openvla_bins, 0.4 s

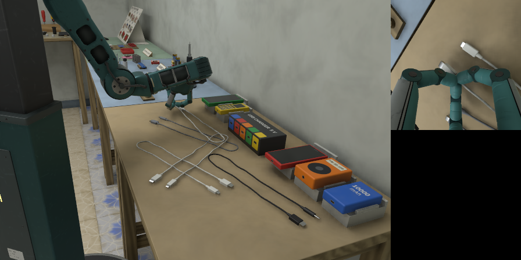R -84 -91 1227, -28 67 69, 52 71 -48, 0, tips 0 -6 133, 8 5 136, -9 5 136. Base. Camera 1296, 2 -91 -41

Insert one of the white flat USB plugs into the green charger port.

128 121 125 128 128 128 25 128 128 128 128 128 128 128 128 128 128 128 128
